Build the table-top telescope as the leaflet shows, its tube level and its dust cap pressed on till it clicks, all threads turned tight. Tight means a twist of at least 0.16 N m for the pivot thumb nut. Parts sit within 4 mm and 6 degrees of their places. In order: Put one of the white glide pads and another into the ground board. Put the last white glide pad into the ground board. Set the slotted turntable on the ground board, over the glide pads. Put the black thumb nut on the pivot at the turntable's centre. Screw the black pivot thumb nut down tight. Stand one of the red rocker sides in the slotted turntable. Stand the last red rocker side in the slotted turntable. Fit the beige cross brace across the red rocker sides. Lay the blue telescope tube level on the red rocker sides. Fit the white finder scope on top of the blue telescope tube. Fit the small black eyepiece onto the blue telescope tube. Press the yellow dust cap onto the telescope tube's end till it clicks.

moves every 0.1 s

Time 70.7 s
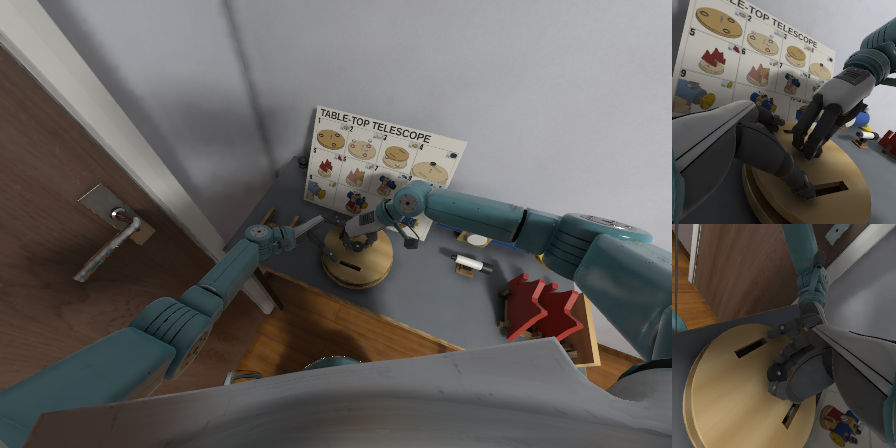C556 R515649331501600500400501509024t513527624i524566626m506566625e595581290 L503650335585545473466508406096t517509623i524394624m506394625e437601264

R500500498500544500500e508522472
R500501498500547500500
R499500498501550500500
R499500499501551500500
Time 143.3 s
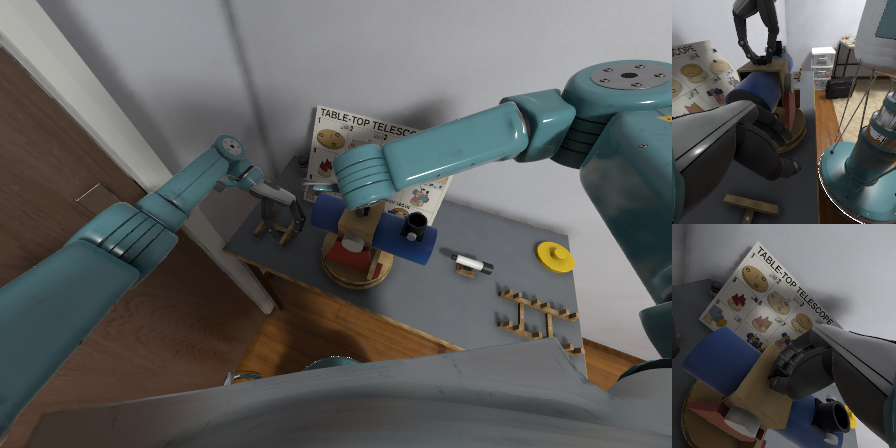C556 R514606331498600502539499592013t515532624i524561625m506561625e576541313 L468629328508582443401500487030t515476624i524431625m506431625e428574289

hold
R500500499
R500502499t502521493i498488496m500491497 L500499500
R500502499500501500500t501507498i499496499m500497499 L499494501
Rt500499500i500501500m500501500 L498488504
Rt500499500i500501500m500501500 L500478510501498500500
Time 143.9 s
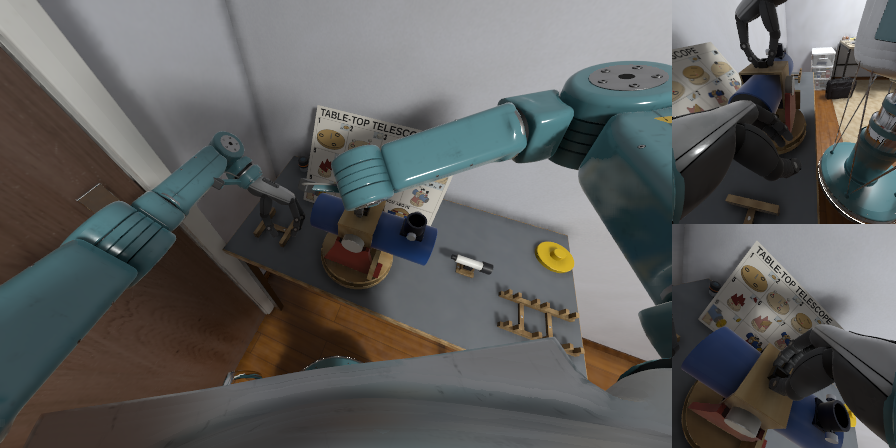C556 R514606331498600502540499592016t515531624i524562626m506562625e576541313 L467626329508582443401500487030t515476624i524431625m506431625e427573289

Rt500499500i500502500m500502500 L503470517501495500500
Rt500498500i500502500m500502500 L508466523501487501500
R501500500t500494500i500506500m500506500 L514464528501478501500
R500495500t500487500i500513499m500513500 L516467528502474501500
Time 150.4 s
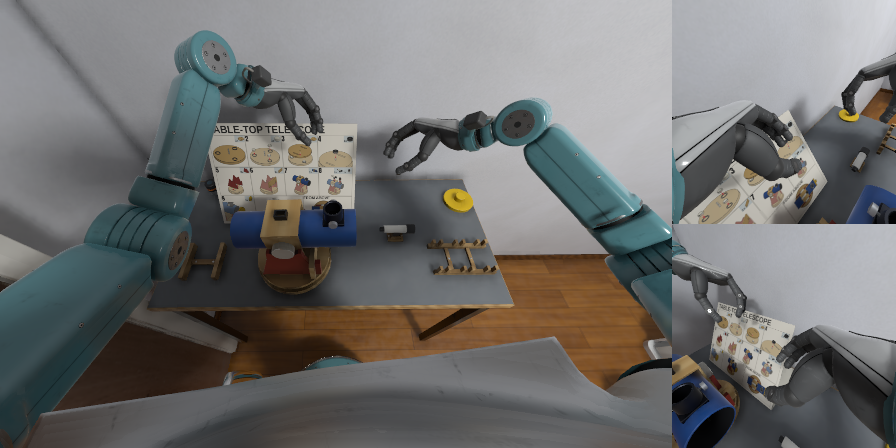C556 R532591352435574482473500596040t515519624i524574625m506575625e610576280 L486583364546587481462500408030t515476624i524431625m506431625e434573290

B500501437
B500501444
B500500453
B500500463
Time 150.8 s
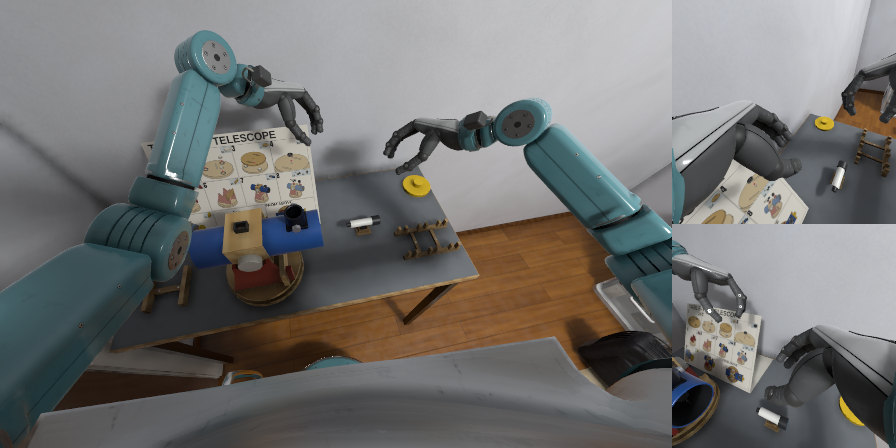C556 R532591352435574482473500596040t515519624i524574625m506575625e610576280 L486583364546587481462500408030t515476624i524431625m506431625e434573290

B500500475
B500500488
hold
hold
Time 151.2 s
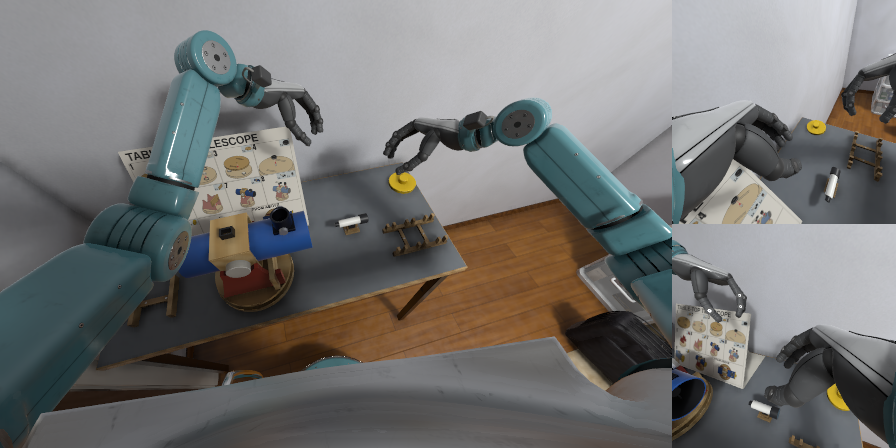C556 R532591352435574482473500596040t515519624i524574625m506575625e610576280 L486583364546587481462500408030t515476624i524431625m506431625e434573290

R497504500 L494500499e492500499 B500500500
R493510500 L486500497500499499500e481501497
R487518501 L473501494500499497500e466503492
R480526502501500500500 L460502491500498495500e456504487
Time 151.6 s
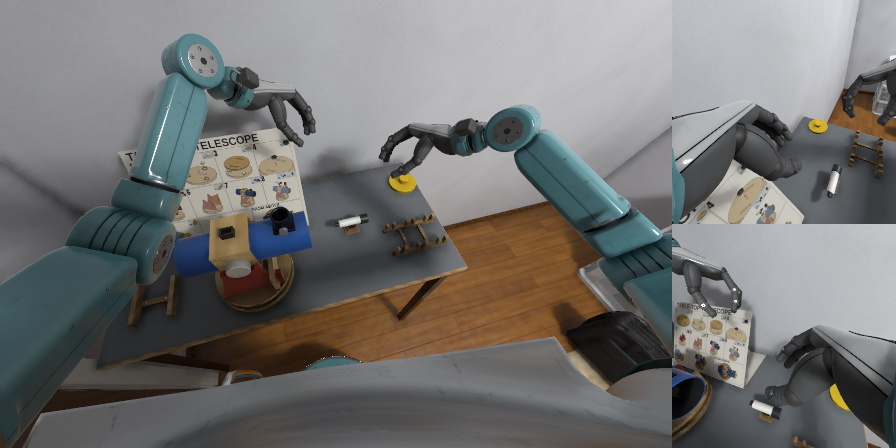C556 R529596352435574482473500596040t515519624i524574625m506575625e608579280 L480583362548586482463501407030t515476624i524431625m506431625e426574288

R474535503502500501500 L449503489500497493500e456508481
R471540502 L443503487500497492500
R473538502501500500500 L440503486500497492500
R477531502501500500500 L439503486499496492500
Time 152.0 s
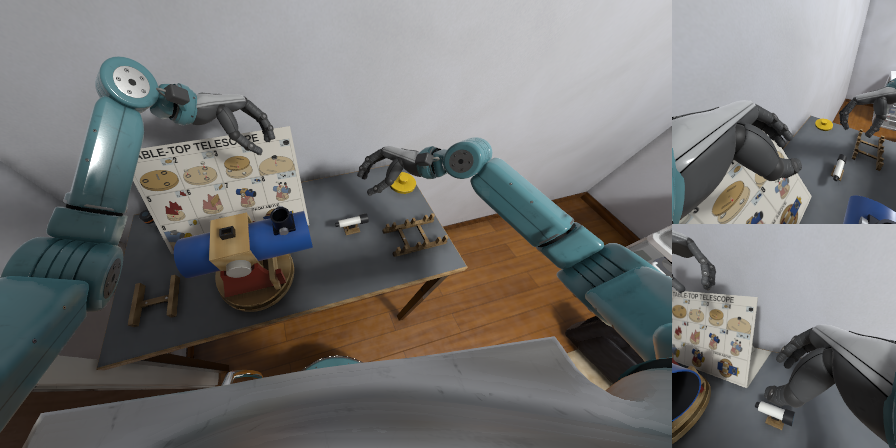C556 R518612353435574483473498596040t515519624i524574625m506575625e599587280 L456584357558580485467505406030t515476624i524431625m506431625e409579278

R484521501 L439503487499496491500
R491512500 L439504487500496491500
R496506501 L440504486500496491500
L440503486500496491500
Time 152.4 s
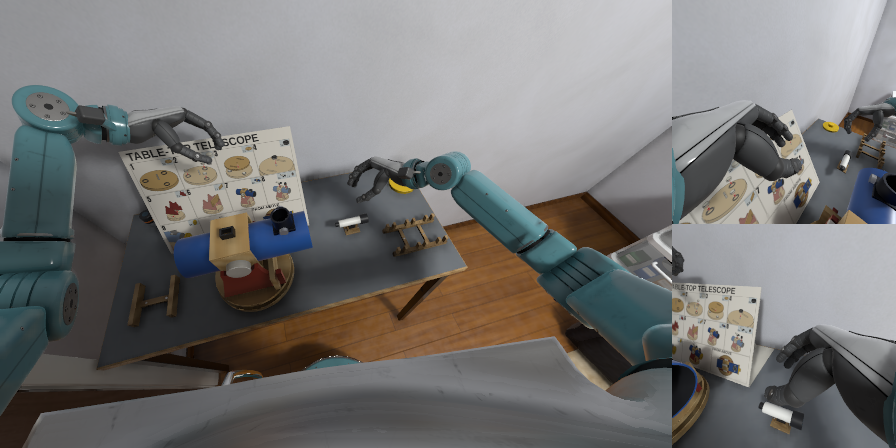C556 R513618354435574483473498596040t515519624i524574625m506575625e595590280 L430585351569571489475509404030t515476624i524431625m506431625e398581268

R500500500 L440503487500497492500
L441503487500497492500
L447503488500497493500
L456503490500498495500
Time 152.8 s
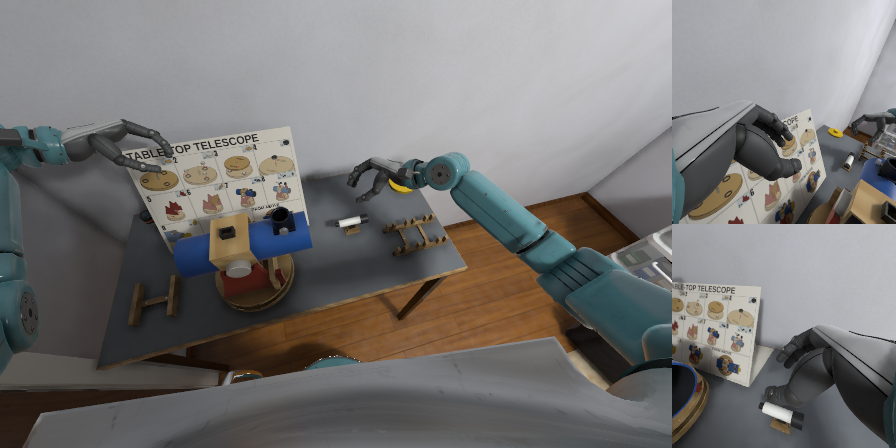C556 R513618354435574484473498596040t515519624i524574625m506575625e595590280 L406586346578562493481513403030t515476624i524431625m506431625e390577263

L470501493
L482501496500499499500
L492501498
hold
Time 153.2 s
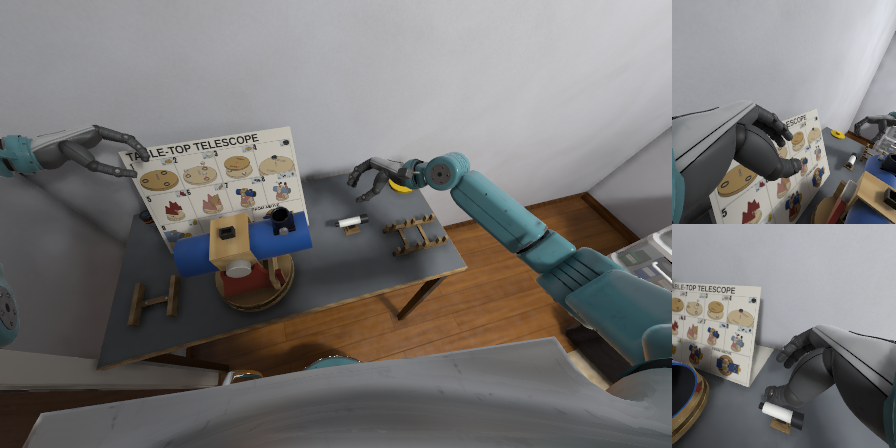C556 R513618354435574484473498596040t515519624i524574625m506575625e595590280 L396586344580560494483513402030t515476624i524431625m506431625e388574263

L500500500
hold
hold
R500505500e500507499 L500505501499500500500e501506502
R500513500e499516499 L500513501e501515503
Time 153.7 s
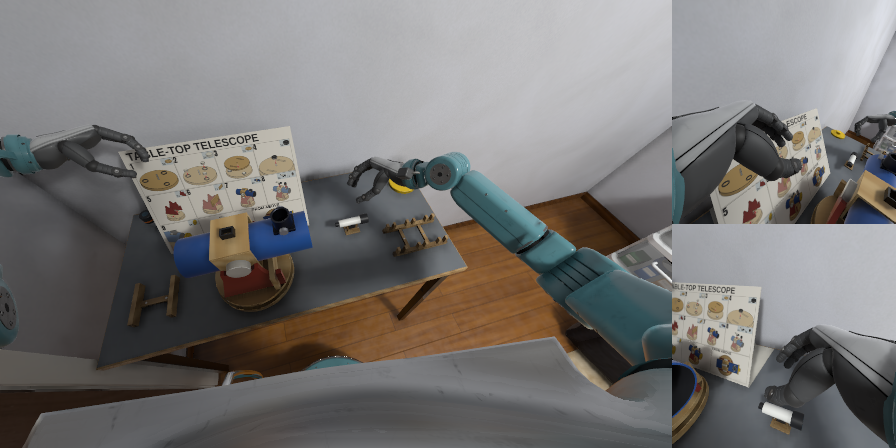C556 R513618354435574484473497596040t515519624i524574625m506575625e595590280 L396587343579560494483513402030t515476624i524431625m506431625e388574264

R500521500e498524499 L500521501e502524503
R500525501e498526499 L500526501e502528502
R500526500e499526500 L500527500e501528502
R500523500e500524500 L500522500e500527501
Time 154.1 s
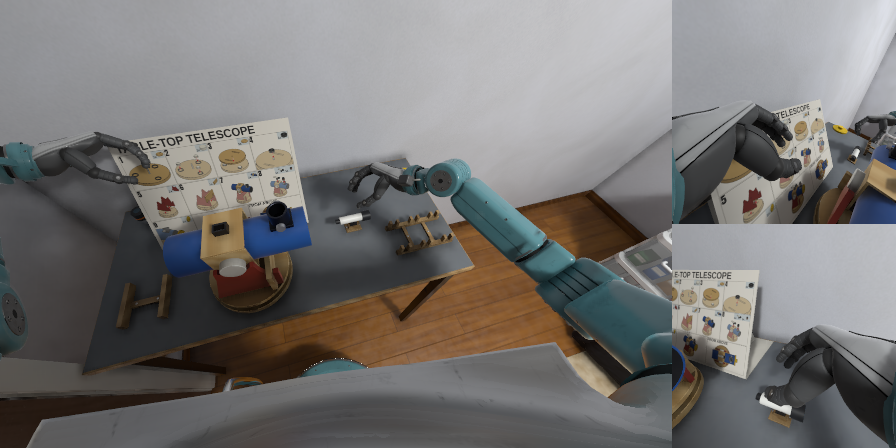C556 R513620351435574483473498596040t515519624i524574625m506575625e594594277 L397589341580560493483512402030t515476624i524431625m506431625e389578262

R500521500e500524501 L500520500e499526501
R500520500e501524501 L500521500e499526501
R500520500e501523501 L500520500e499526501
R500519500e501523501 L500518500e499525501
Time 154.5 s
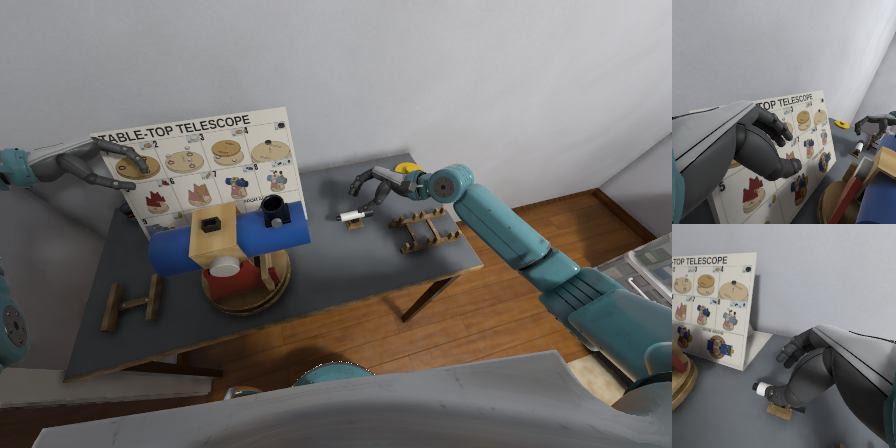C556 R514620347435574484473498596040t515519624i524574625m506575625e595594273 L397589337580560493483512402030t515476624i524431625m506431625e389579258

R500517500e501523502 L500517500e498525501
R500513500e502522503 L500513499e497525501
Re502513502 Le498515500
L500500499
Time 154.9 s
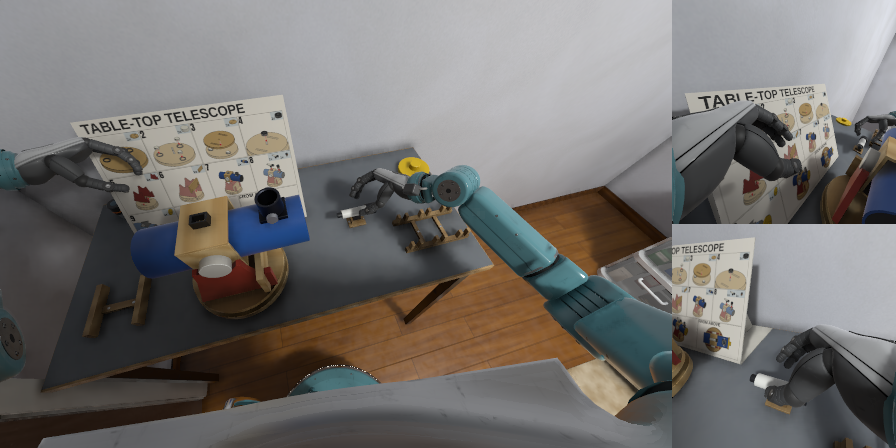C557 R514617343435574484473498596040t515519624i524574625m506575625e596594270 L398586333580560493483512402030t515476624i524431625m506431625e389581254

hold
R500501499
R500501500500500500500
R500501500
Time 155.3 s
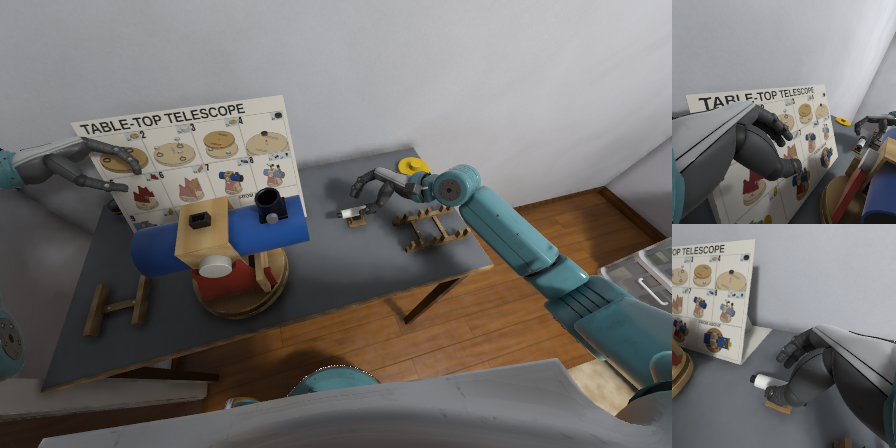C556 R514617343435574484473497596040t515519624i524574625m506575625e596594271 L398586333580560493483512402030t515476624i524431625m506431625e389580255

R500503500 L500500500
R500508500
R500514500
R500518500501500500500
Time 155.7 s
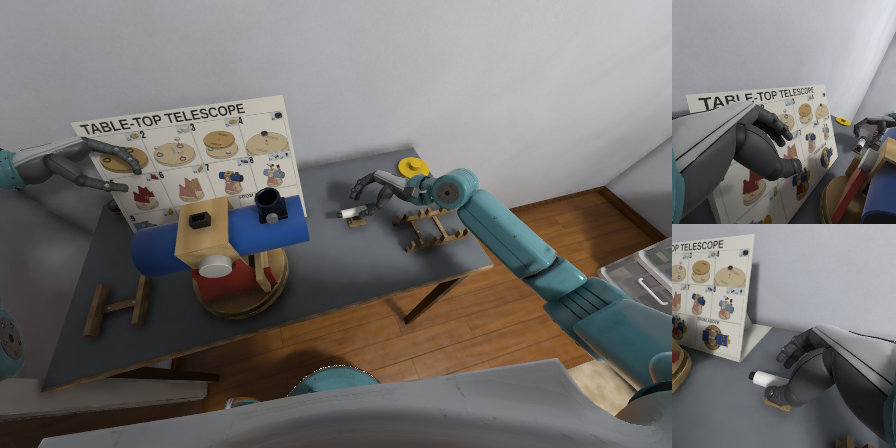C556 R514620343435574484473497596040t515519624i524574625m506575625e596595270 L398586333580560493483512402030t515476624i524431625m506431625e389580255

R500516500
R500512500
hold
R499502499
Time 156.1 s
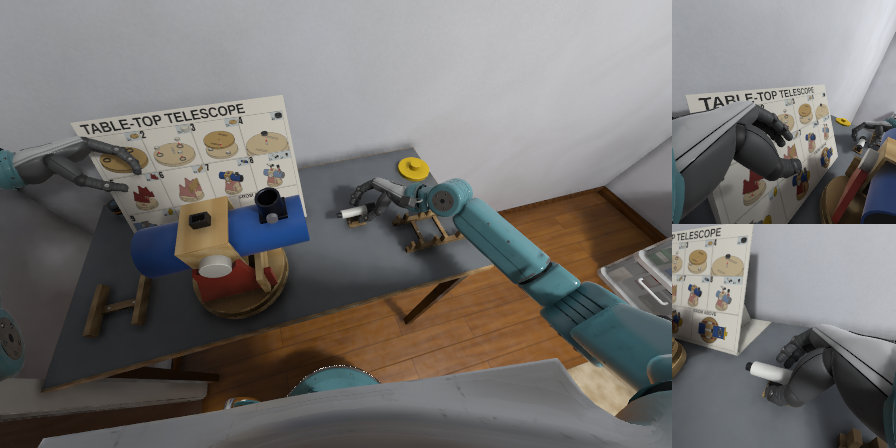C556 R514626344435574484473496596040t515519624i524574625m506575625e595596269 L398586333580560493483512402030t515476624i524431625m506431625e389580255

hold
hold
Rt500501500i500499500m500499500
Rt500505500i500496500m500496500
hold
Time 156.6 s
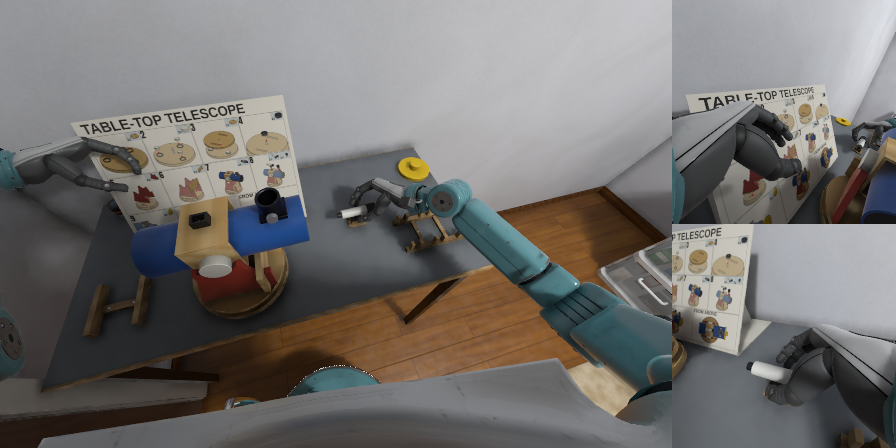C556 R514626343435574484473496596035t515522624i524571625m506572625e595596269 L398586333580560493483512402030t515476624i524431625m506431625e389580255

Rt500504500i500496500m500496500
Rt500504500i500496500m500496500
Rt500504500i500496500m500496500
Rt500504500i500496500m500496500
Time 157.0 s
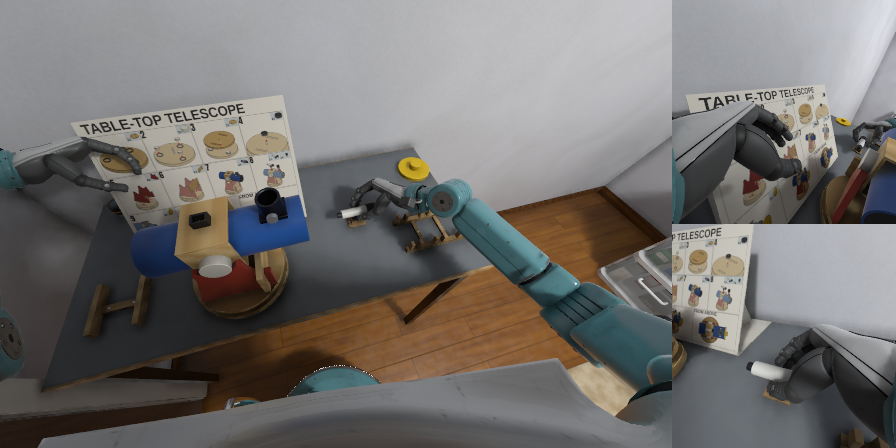C556 R514626343435574484473496596026t515526624i524567625m506567625e595596269 L398586333580560493483512402030t515476624i524431625m506431625e389580255

Rt500504500i500496500m500496500
Rt500504500i500496500m500496500
Rt500504500i500496500m500496500
Rt500504500i500496500m500496500
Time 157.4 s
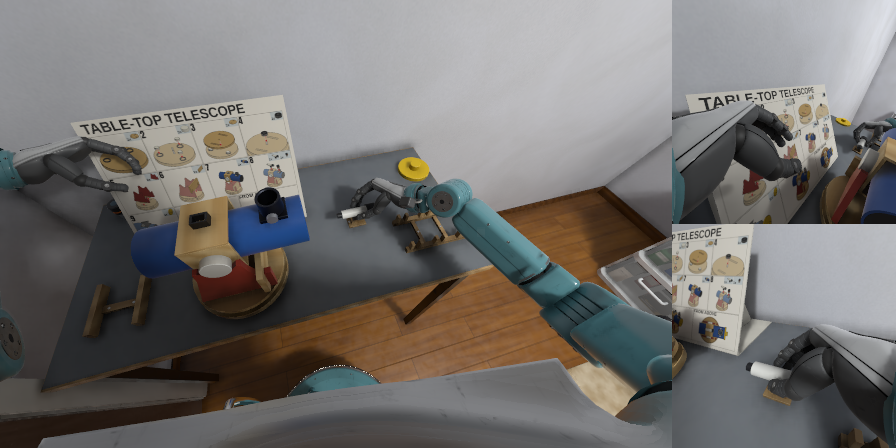C556 R514626343435574484473496596018t515529625i524563625m506563625e595596269 L398586333580560493483512402030t515476624i524431625m506431625e389580255

Rt500502500i500499500m501500500
Rt500507498i499498499m500498499
R500501500t501512496i499496498m500496498
R500500500t501513496i499495498m499495498
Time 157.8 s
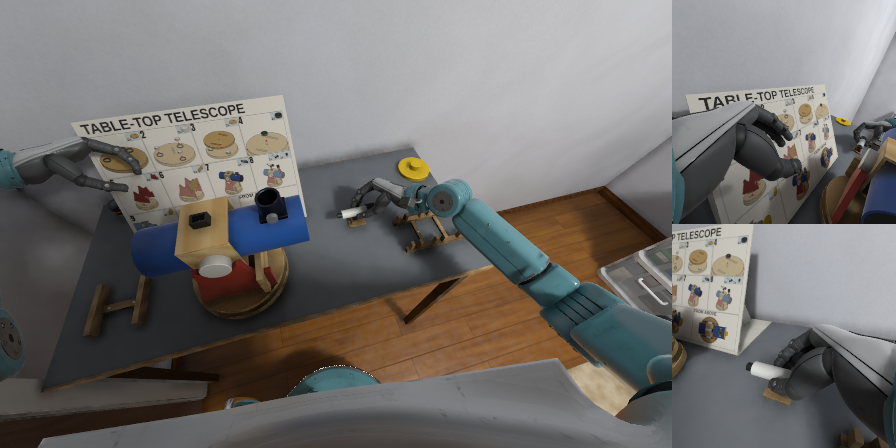C556 R514626343435574484473496596016t516531624i524563625m506563625e595596269 L398586333580560493483512402030t515476624i524431625m506431625e389580255

R500495500i499493498m500493497
R500487500
R494476498
R486467494
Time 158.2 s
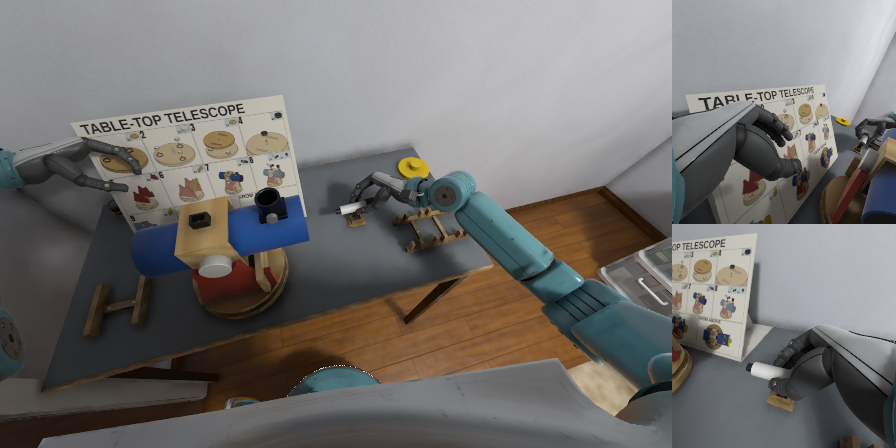C556 R512618343435574484473497596016t515531624i524562625m507563625e595595270 L398586333580560493483512402030t515476624i524431625m506431625e389580255

R472461491499500499500
R460459489
R452459490
R450461492500500499500
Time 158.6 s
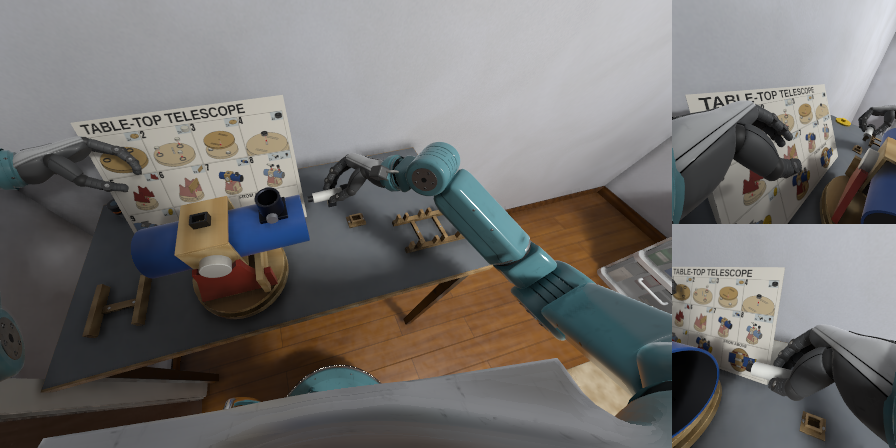C556 R495601338436575484473498596016t515531624i524562625m507563625e586595277 L398586333580560493483512402030t515476624i524431625m506431625e389580255

R449462494
R448462494500500499500
R448462490
R450462484500501499500e464474530
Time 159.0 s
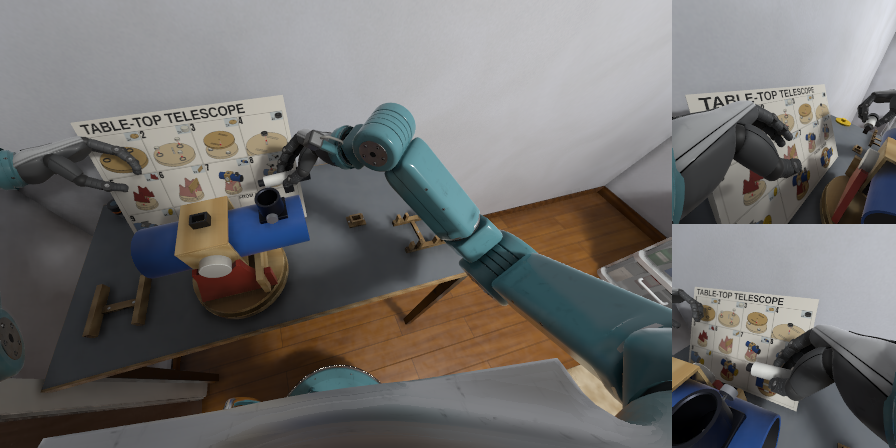C556 R473585334437576484473498596016t515531624i524562625m507563625e566591289 L398586333580560493483512402030t515476624i524431625m506431625e389580255

R454463477e477462535
R458465470499500499500e474464528
R461468462e464475515
R463470457e458482506
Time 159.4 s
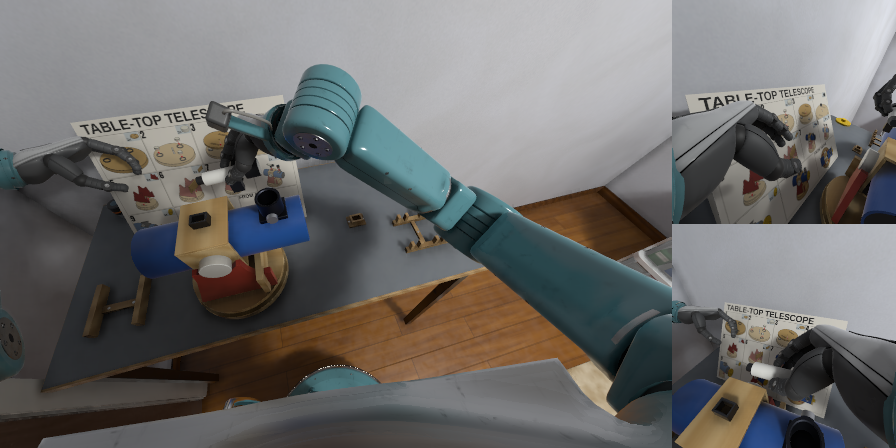C556 R455570320438577484474500597016t515531624i524562625m507563625e553578300 L398586333580560493483512402030t515476624i524431625m506431625e389580255

R468477457500501500500e462483504
R474485459e473477507
R484496471500500499500e488480507
R493506485e498490504
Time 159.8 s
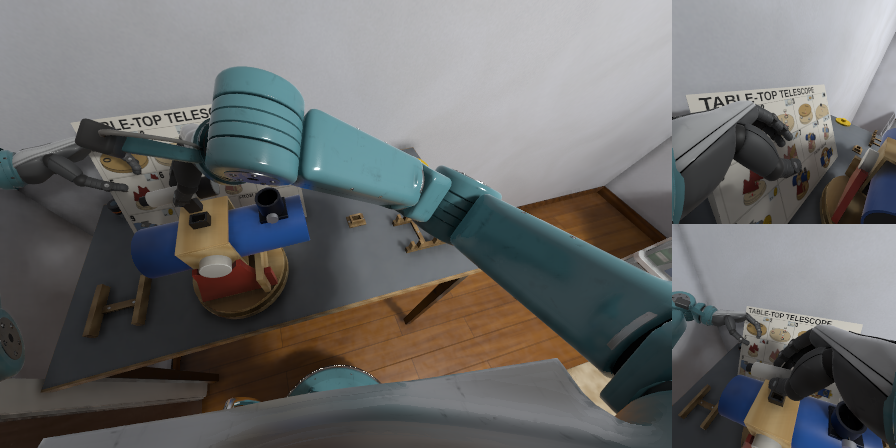C556 R445565305438577485475499597016t515531624i524562625m507563625e541569303 L398586333580560493483512402030t515476624i524431625m506431625e389581255

R498507495e502499501
Re502501500
R500501500
hold
R500500500
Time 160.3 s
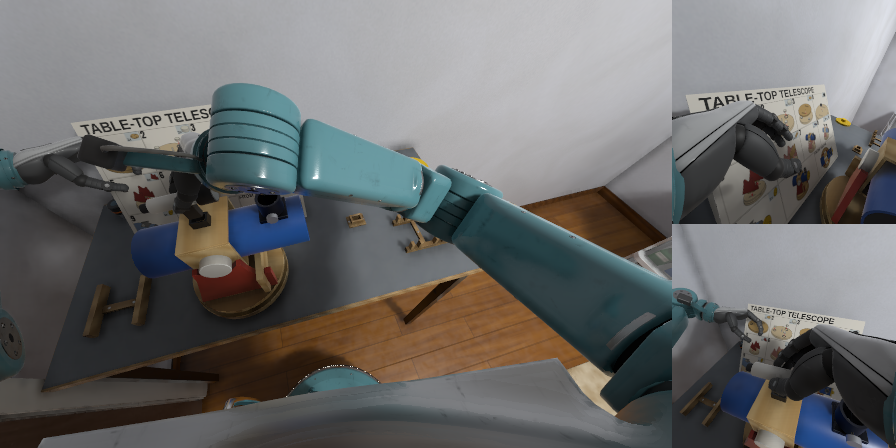C556 R445567305438577484475500597016t515531624i524562625m507563625e542569303 L398586333580560493483512402030t515476624i524431625m506431625e389580255

hold
R500501500500500501500
R500505500500501502500
R500508500501502502500
R500507500501501502500
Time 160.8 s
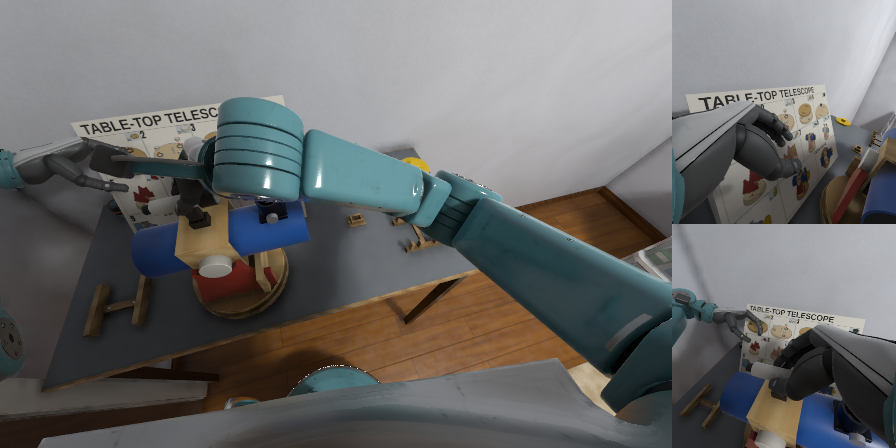C556 R445569305437576486476499597016t515531624i524562625m507563625e542571302 L398586333580560493483512402030t515476624i524431625m506431625e389580255

R500507500
R501507501
R501506501
R500505500
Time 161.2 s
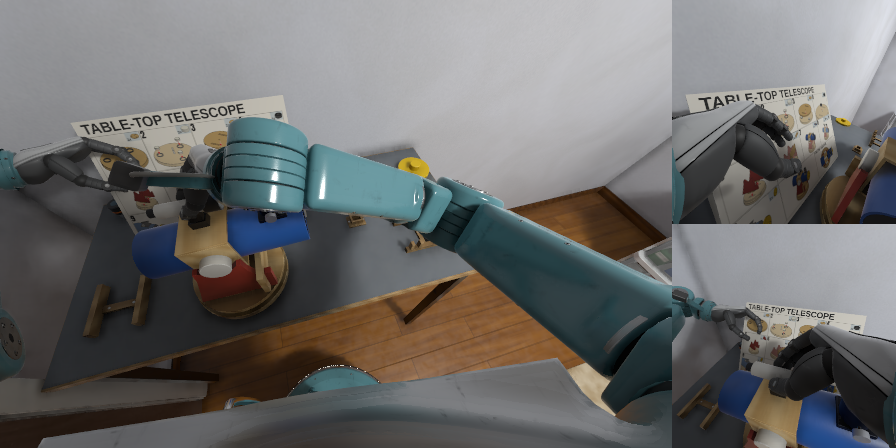C556 R445572305436575486476498597016t515531624i524562625m507563625e544573301 L398586333580560493483512402030t515476624i524431625m506431625e389580255

R500505500
R500504500
R501503500
hold
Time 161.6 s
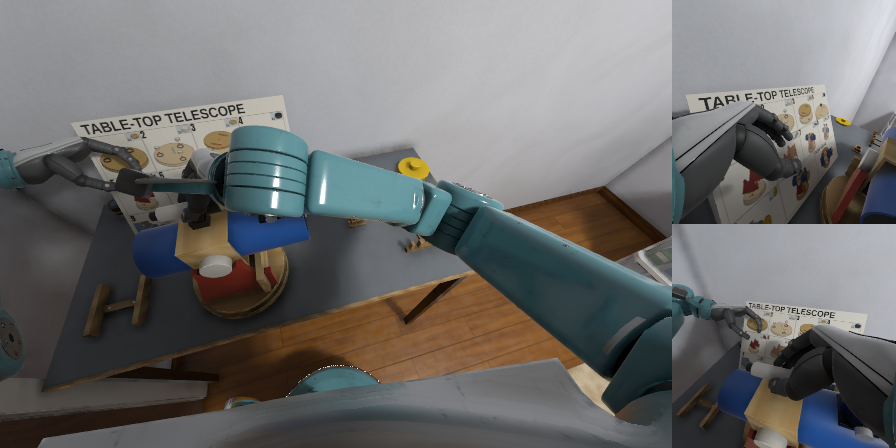C556 R445573305436575486476498597016t516531624i524562625m507563625e544574301 L398586333580560493483512402030t515476624i524431625m506431625e389580255

hold
Rt501510497i499495499m499495498 L497496501499498502500t500502500i500498500m500498500
Rt500504499i500498499m500498499 L493491503498495504500t500508500i500492500m500492500
Rt500499500i500500499m500501500 L484483503496491505500t500511500i500489500m500489500
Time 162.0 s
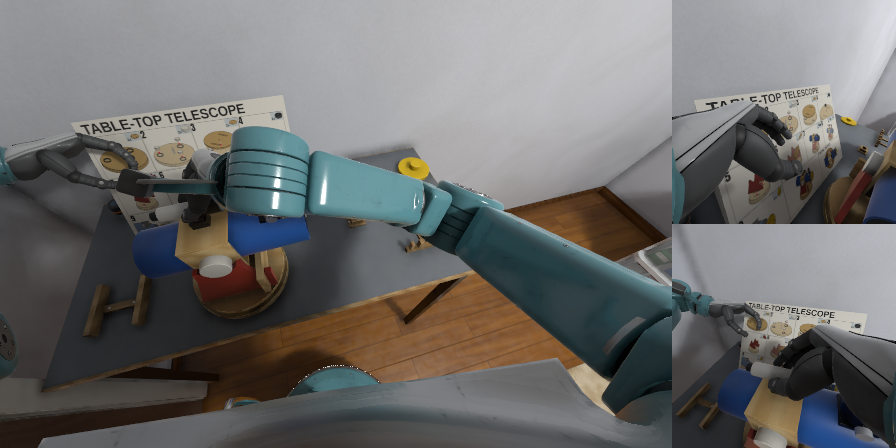C556 R445573305436575486476498597017t516531624i524563625m507563625e544574301 L395583334578563496487510401040t515481624i524426625m506426625e388580255

Rt500499500i500501500 L475477503493488506500
Rt499498500i500502500m500502500 L463475502491484506500
R500499500t500498500i500502500m500503500 L454479502489481506500
R500494500t500495500i500504500m500505500 L449492505489480504500
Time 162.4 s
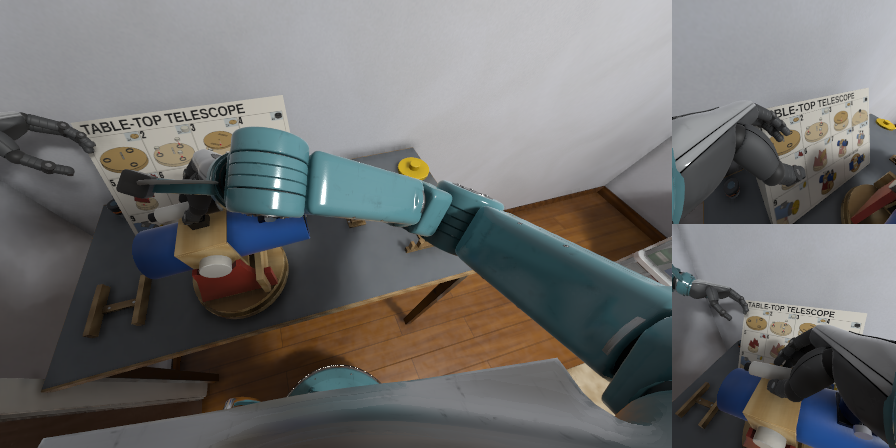C556 R445573305436575486476498597021t516529624i524565625m507565625e544574301 L381575335572569504508497400052t515487624i524420625m506419625e381570254

R500487501t499490500i500510500m500510500 L449508508490480502500
R505479504500500499500t499489500i499512500m500511500 L456525513494479502500
R513474508500500498500e503481510 L464537516497478502500
R528480518501500496500 L473547516500478503500
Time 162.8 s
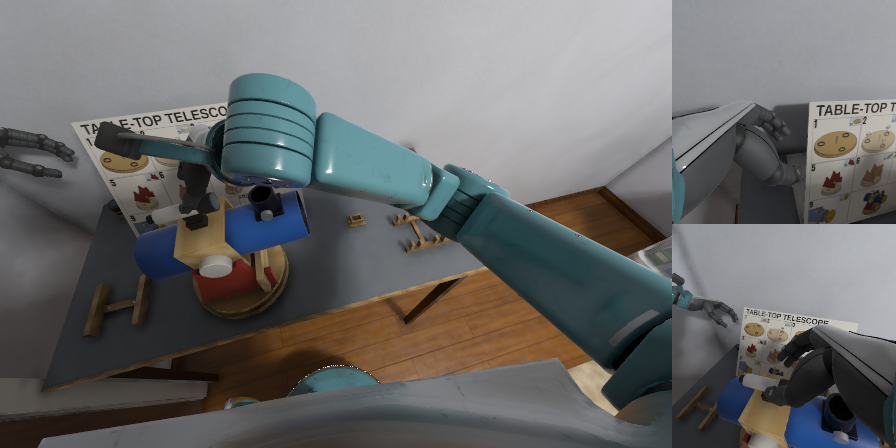C556 R449564308438577486476498597045t515517624i524577625m507577625e544569304 L360586342567572521542487410053t515487624i524420625m506419625e380566255

R542490527501500494500t500498500 L480552514503479504500
R548500532501500494500 L486555511505481504500
R549508533502500493500 L489555509506482503500
R548514534502500492500 L493550506506485502500
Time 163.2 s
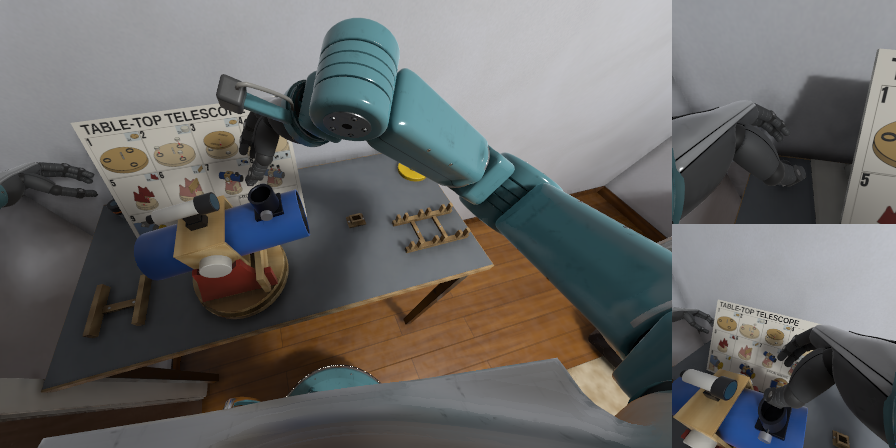C556 R470565321445583488476498597047t515516624i523578625m507578625e561567306 L353608347555572543565495424053t515487624i524420625m506419625e384578251

R547518534502500492500e545499496 L496542503506489502500
R545522533502500492500 L499530501504494502500
R544523533502499492500 L500519500
R543525533502499492500 L500509500
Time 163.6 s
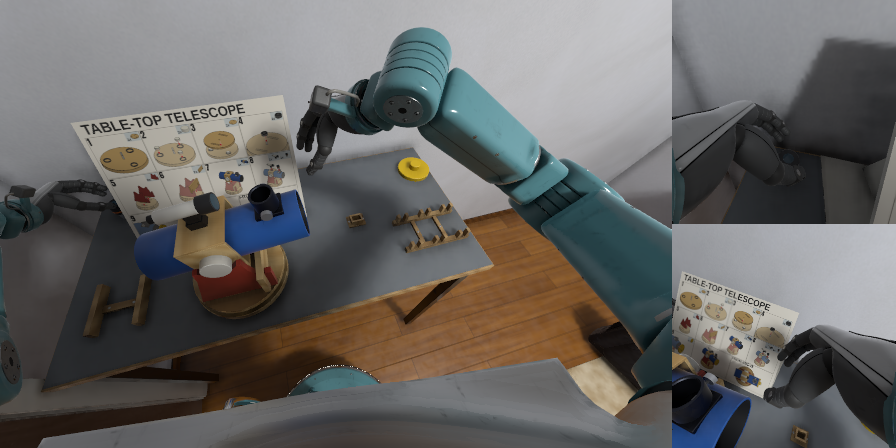C556 R490575336456589490475498597047t515516624i523578625m507578625e579567303 L352619348550571550571500429053t515487624i524420625m506419625e389584249

R543527533502500491500
R542527533502500491500
R542528533502500491500
R542528534502500491500
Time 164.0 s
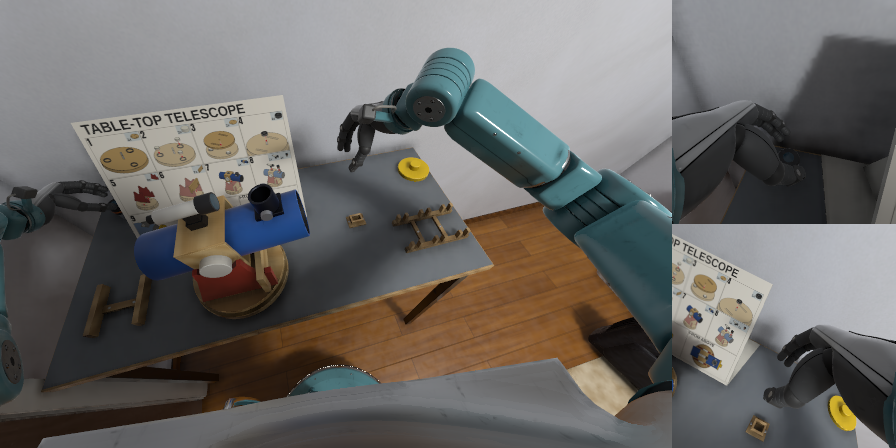C556 R509587351468594492474499597047t515516624i523578625m507578625e590568299 L352620348550571550571500429053t515487624i524420625m506419625e389584249

R541528534502500491500
R541528533502500492500e513496495
R541528533502500492500
R542527534503500491500
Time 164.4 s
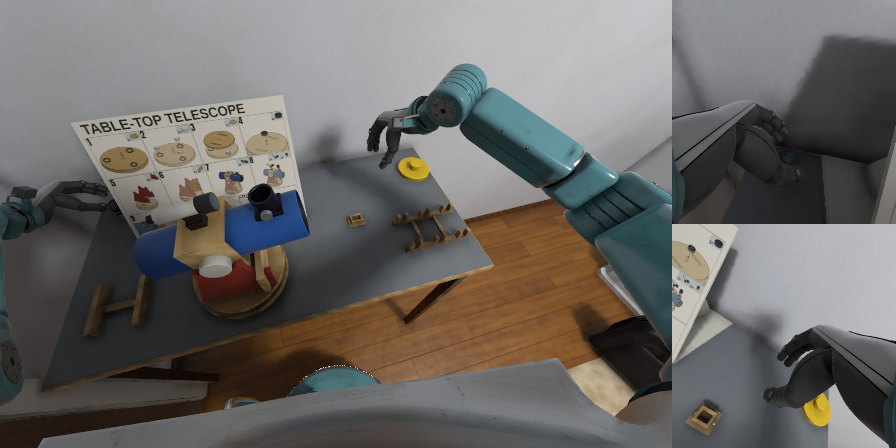C556 R525598364478597495474500597047t515516624i523578625m507578625e596567296 L352620348550571550571500429053t515487624i524420625m506419625e389584249

R541527534502500491500
R542526534502500492500
R542525534502500493500
R542525535503500493500
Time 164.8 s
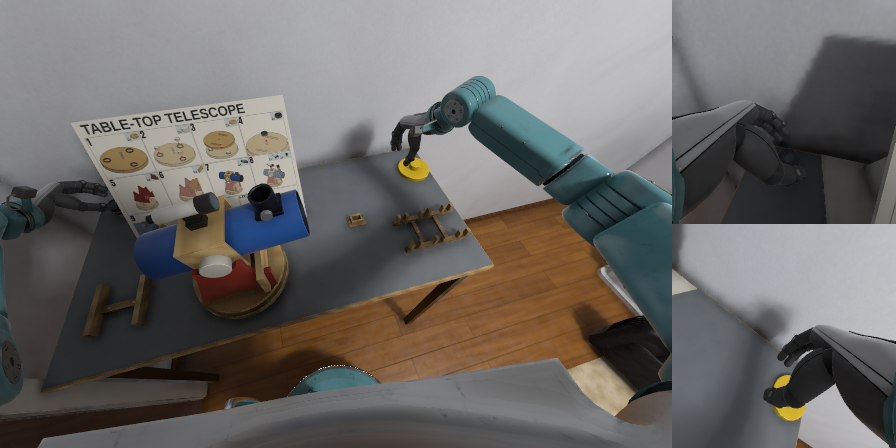C556 R546611381491600497474500596047t515516624i523578625m507578625e596566297 L352620348550571550571500429053t515487624i524420625m506419625e389584249

R541525534503500493500
R536524529502500494500
R528523523501500495500
R517520514
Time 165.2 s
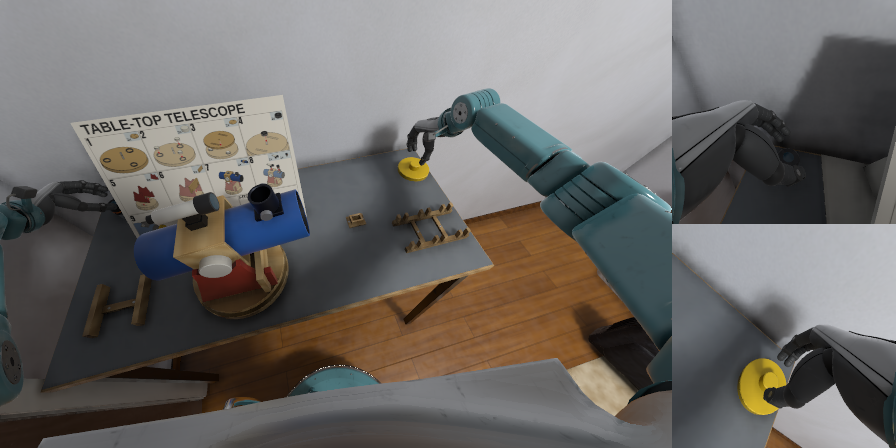C556 R561621392499600499473501596047t515516624i523578625m507578625e589566300 L352620348550571550571500429053t515487624i524420625m506419625e389584249

R506515506501500499500
R501508501
hold
R500500500
hold
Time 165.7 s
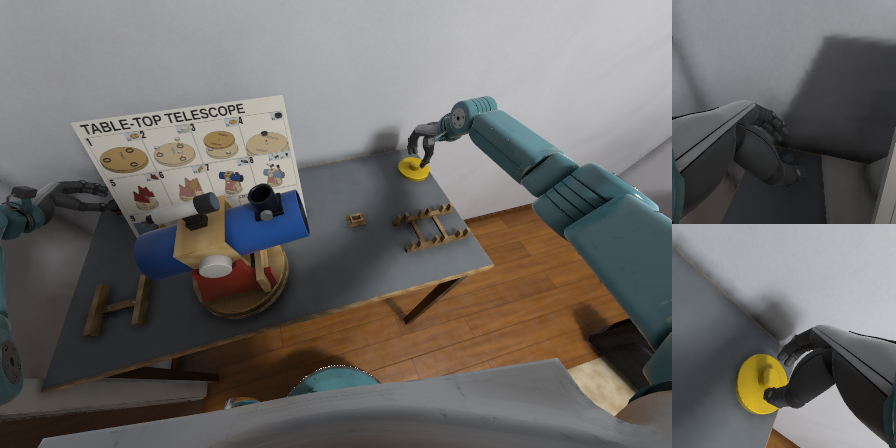C556 R561624393500600500473500596047t515516624i523578625m507578625e587567301 L352620348550571550571500429053t515487624i524420625m506419625e389584249

L500501500
L500504500
L500508500
L500514500
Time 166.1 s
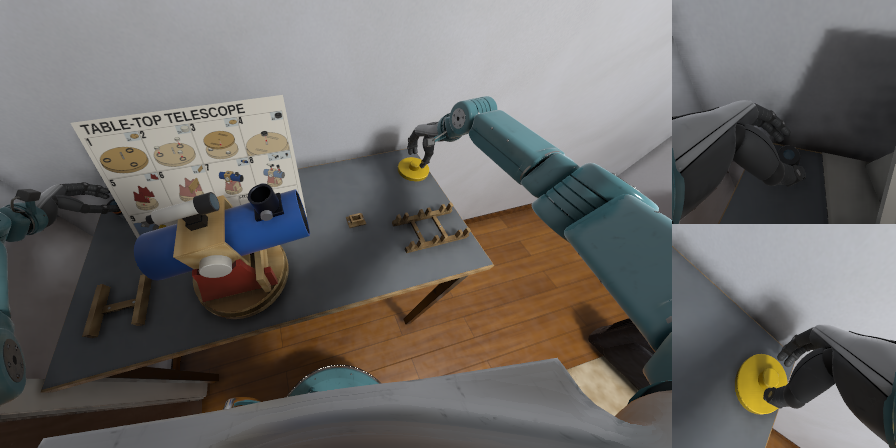C556 R561624393500600500473500596047t515516624i523578625m507578625e587567301 L352622348550571550571500429053t515487624i524420625m506419625e389585249

L501518500
L501516500
L500511500
hold
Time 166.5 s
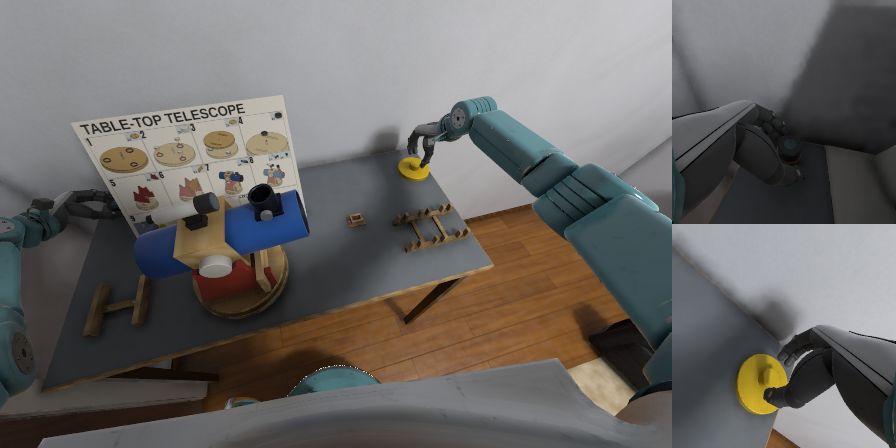C556 R561624393500600500473500596047t515516624i523578625m507578625e587567301 L352628348550571550571500429053t515487624i524420625m506419625e390585251

hold
hold
L500501500t500494500i500505500m500505500
hold
Lt500494500i500505500m500505500
